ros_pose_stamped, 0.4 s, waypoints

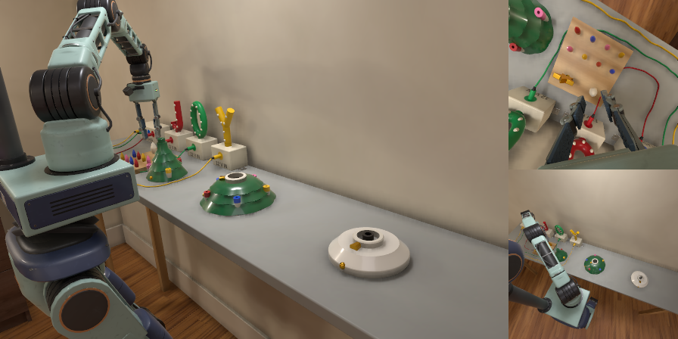R 422 528 96, 1 0 -100, -68 74 -1, 38. Base. Camera -198 -901 438, 57 76 -32, 78 -62 -8
pose: {position: {x: 0.4219, y: 0.5276, z: 0.0960}, orientation: {x: -0.363, y: 0.932, z: -0.003, w: 0.004}}
gripper: {position: 0.0381}
base: {forward: 0.0000, left: 0.0000, turn_left: 0.000}

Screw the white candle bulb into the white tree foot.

pose: {position: {x: 0.4217, y: 0.5274, z: 0.0458}, orientation: {x: -0.363, y: 0.932, z: -0.004, w: 0.003}}
base: {forward: -0.0001, left: 0.0000, turn_left: 0.000}
